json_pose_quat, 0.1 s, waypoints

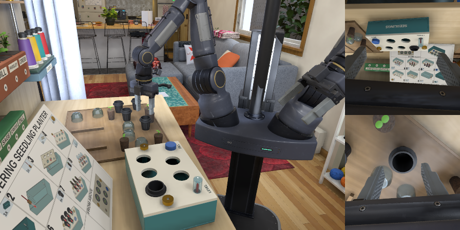R 184 -437 958, -1 0 -100, 22 98 0, 57. L 386 87 1123, 28 -62 -73, 91 40 0, 110. Base. Camera 1045 -21 1364, -86 -29 -41, -33 94 2
{"right": {"position": [0.184, -0.437, 0.958], "rotation": [0.003, -0.110, -0.994, 0.001], "gripper": 0.057}, "left": {"position": [0.386, 0.087, 1.123], "rotation": [0.306, 0.509, 0.780, -0.198], "gripper": 0.110}, "base": [0.000, 0.000, 0.000]}

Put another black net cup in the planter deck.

{"right": {"position": [0.184, -0.437, 0.926]}}
